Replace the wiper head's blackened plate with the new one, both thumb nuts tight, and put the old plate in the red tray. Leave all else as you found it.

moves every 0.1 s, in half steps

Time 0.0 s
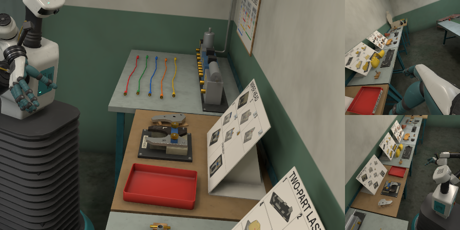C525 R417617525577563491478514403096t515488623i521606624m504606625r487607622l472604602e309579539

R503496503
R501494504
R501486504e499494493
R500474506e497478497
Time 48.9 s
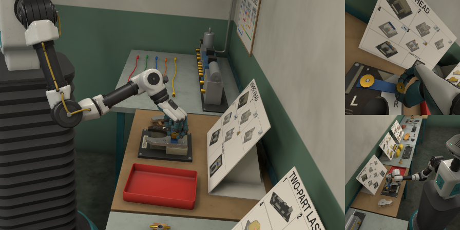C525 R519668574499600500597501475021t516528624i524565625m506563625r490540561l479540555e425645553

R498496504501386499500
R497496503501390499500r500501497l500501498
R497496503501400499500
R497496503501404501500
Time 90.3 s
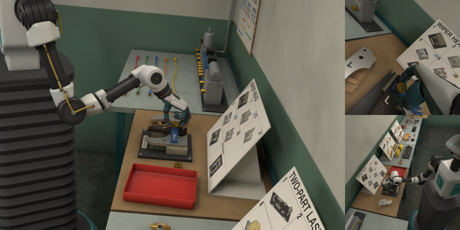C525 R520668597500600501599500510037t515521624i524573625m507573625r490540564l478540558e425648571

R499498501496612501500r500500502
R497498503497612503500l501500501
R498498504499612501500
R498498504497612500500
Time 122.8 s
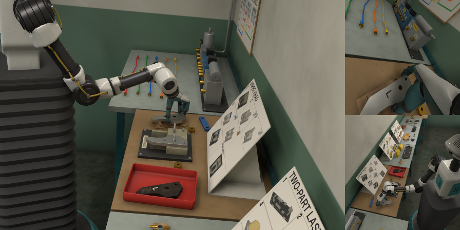C525 R521680639500600500562500579087t515497625i524594625m506606625r490540566l479539559e432641599

R494496500t502530500i499492502m500478500r500501498l500500498
Rt503552493i498480503m500469499r500500497
Rt504555489i498475501m500466497l500500497
Rm501464497r500500497
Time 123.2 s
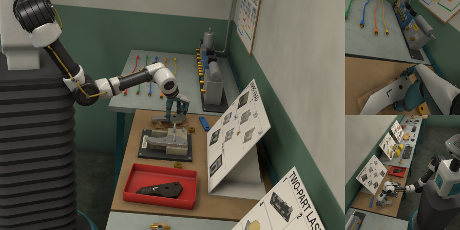C525 R521680639500600500562500579078t515503625i525589628m503605625r490540563l479539557e432641599

Rt504553488i497481499r500500497l501501498
Rr500500497l501501498
Ri496483500m504463497r500500497l501501498
R499488501
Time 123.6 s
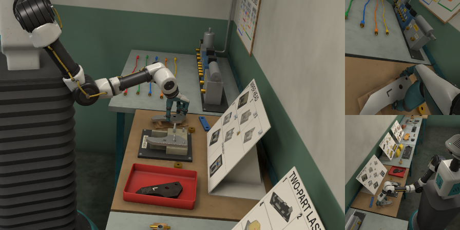C525 R521680639500600500562500579077t515504625i525588628m503605625r490540559l479540554e432641599

R499474501i496483500r500501497l500500498
R500454503
R500432503l500500498
R497410497
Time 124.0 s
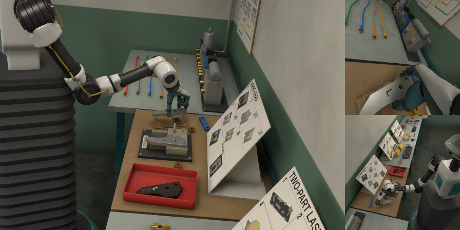C525 R521672639500600500562500579077t515504625i526589628m503605625r491541557l479541552e432640600

R496398487m504462496r499501499l500501499
R494410467
R491440443
R488470424t502551488i495482499r500502499
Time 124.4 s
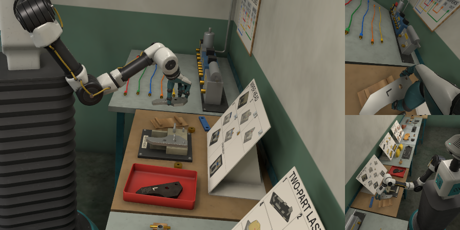C525 R520657630501600500562499579077t515504625i526589628m503605625r490542556l478541551e435640597

R488486424
R490492436
R491494451
R492494467
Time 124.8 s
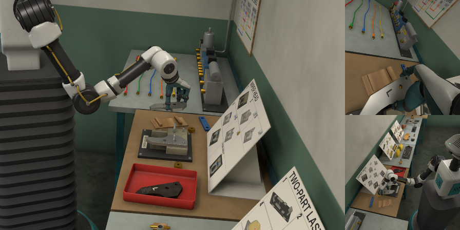C525 R518657618500600500562499579077t514504625i525588627m503605625r490543556l478541551e435643583

R494492484
R496492496
R497492500499500501500
Rt504552488i494482499m505461496
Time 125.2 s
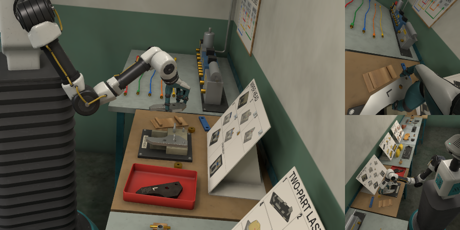C525 R518657616500600500562500579077t514504625i525588627m503605625r490543556l478541551e435643580

hold
hold
B500500504
B500500516
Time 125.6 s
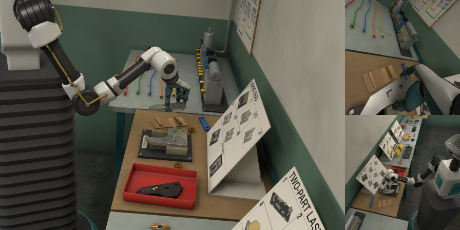C525 R518657617500600500561500579078t513504625i525588627m504605625r490543556l478541551e436643580

B499500527
B499500527
B500500515
hold
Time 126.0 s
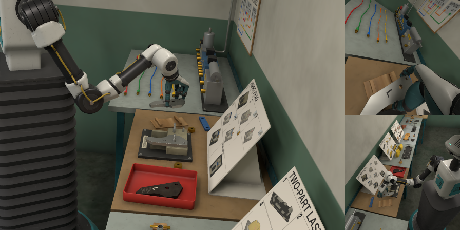C525 R517657626500600500556500583078t513504625i525588627m504605625r490543556l478541551e438643584

Rt506552488
hold
hold
hold
hold
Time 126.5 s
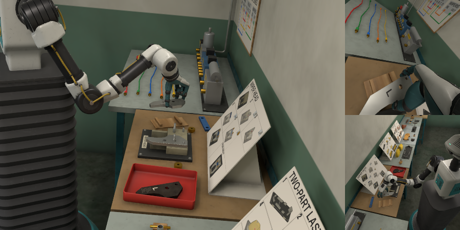C525 R518657625500600500556500583078t515504625i525588627m504605625r490543556l478541551e438643584

R498494486500506500500
R500496467501514501500
R501498445501524501500
R503498432503530503500i493482499
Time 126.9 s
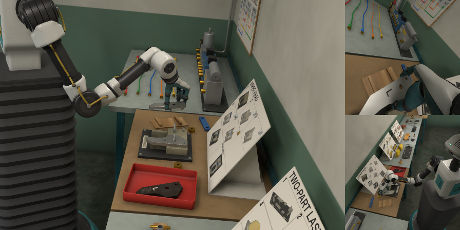C525 R518658620499600501564500577078t515504625i525588627m504605625r490543556l478541551e437644578

R504500421503534503500
R504500418503534503500
R503500427501532501500
R503500438501528501500
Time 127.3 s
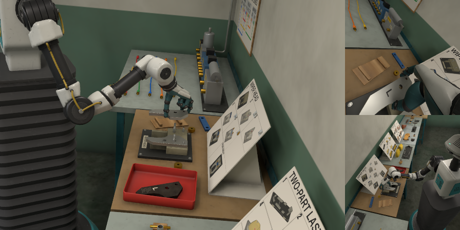C525 R520659602498600503581499558078t515504625i525588627m504605625r490543556l478541551e434643560

R500506459500520503500
R500510476500514503500
R498508491501508501500
R497502497500504500500
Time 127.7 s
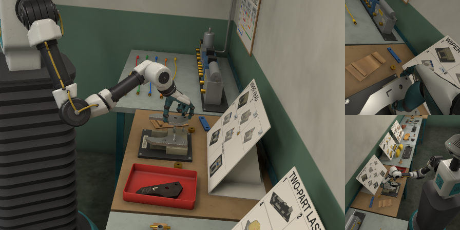C525 R520662597497600505586500550078t515504625i525588627m504605625r490543556l478541551e432643554

hold
hold
R499492501
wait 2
R496498501
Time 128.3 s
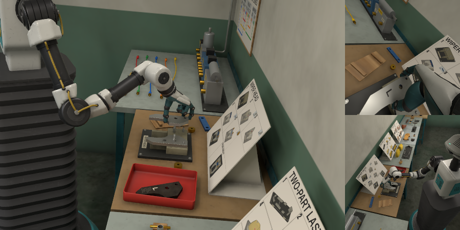C525 R520662597498600504586500550078t515504625i525588627m504605625r490543556l478541551e432643554

R496504501501500501500
R496510501
R499512501
R499514501
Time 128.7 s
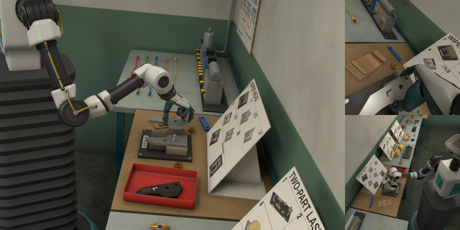C525 R520666597497600505586500550078t515504625i525588627m504605625r490543556l478541551e431643554

R497516503
R496516501
R496514501
R497514500
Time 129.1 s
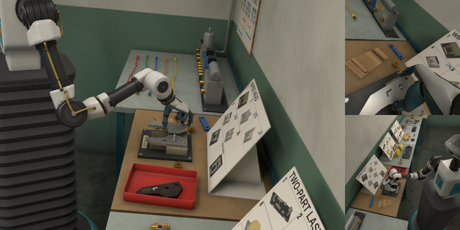C525 R520671597497600505586500550078t515504625i525588627m504605625r490543556l478541551e429644555

R499514501
R499514501
R497510503
R497504503
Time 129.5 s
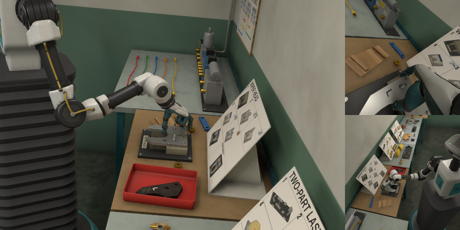C525 R520674597497600505586500550078t515504625i525588627m504605625r490543556l478541551e428645555

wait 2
R499496501t503541494i496486500m504467499
Rt501514500i498495500m502490501
Rt500499500i500501500m500501500
Rt500497500i500504500m500502500
R499494501t500496500i499502501
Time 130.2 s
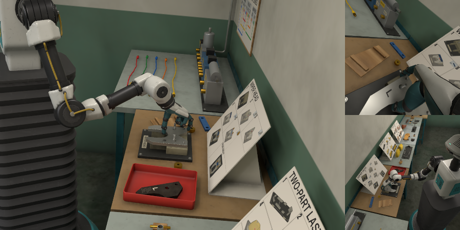C525 R520675597497600505586500550083t514501625i526590627m503607624r490543556l478541551e428645556

Rt501490499i498508500m502500501r500498504l500499502
R500496503t501490499i498512498m503499501l500498505
Rm503499501r500498507l500499504
R500496503m503498500r500500504
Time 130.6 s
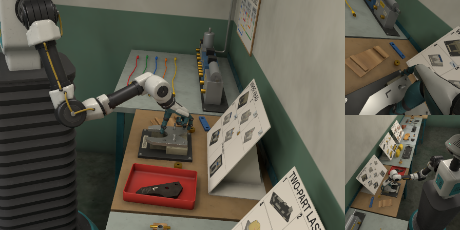C525 R520674597497600505586500550096t515491624i524601626m506608625r490541560l478540555e428645556

R500492503m502498500r500500504l500500502
R500478503
R499462501t500508501i500494501m500499500r500499503l501499504
R497450500499502499500t500515501i500486501
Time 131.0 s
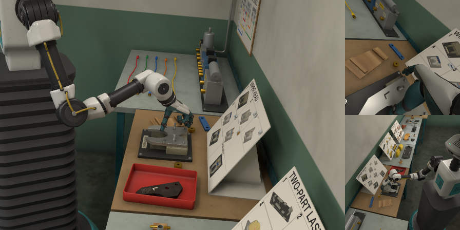C525 R520672597497600505586500550096t515490624i524603625m507606625r490541564l478540557e430644556

R501448504499504499500i500487500m499500500
R517454525499508499500t500511500i500490500
R537464547499514499500t500511500i500490500
R553480570497518500500t500513500i500488500
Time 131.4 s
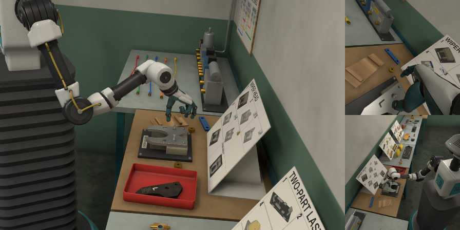C525 R524662601498600504589500545073t515508625i524587626m507606625r490540566l479539560e434644564

R564490585497520500500t500506500i500489500
R568496589496520498500t500504500i500496500
R568496589496520496500t500502500i500497500
R567496588496520496500
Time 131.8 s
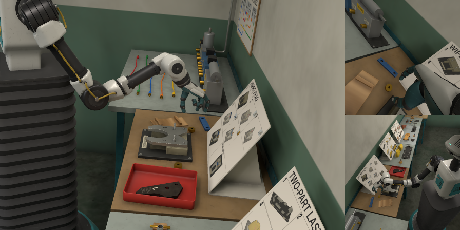C525 R538661619499600503595500532060t515516625i524577626m506606625r490540566l479539560e443639589

R567498588497520497500
R566504584499520496500t500498500m500499500
R557514575497518494500t500511498i500493499m500492501r500500499l500500499
R540534556499514496500t500502500i500500499m500495500r500500501l500500499
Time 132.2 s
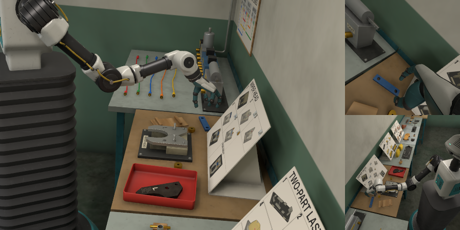C525 R551663636501600501598499519056t515518624i524574625m506604625r490540566l479539560e452627606

R523550534500508497500i500501500m500488500l500500499
R508556512500504497500m500489499r500500501l500500501
R501548501m500488500l500500501
R497528500m500488500
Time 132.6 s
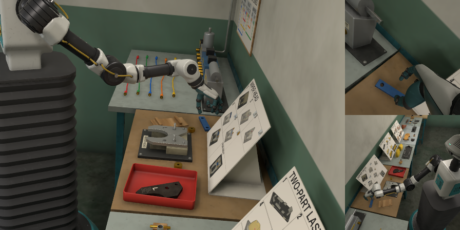C525 R555673640502600501599498515048t515519625i524575625m506590625r490540567l479539560e455623608

R497510500m500488500
Rt500501500i500499500
Rt501520495i499490498m500494498r500500498l500500498
Rt500499500i500501500m500496500r500500499l501500500
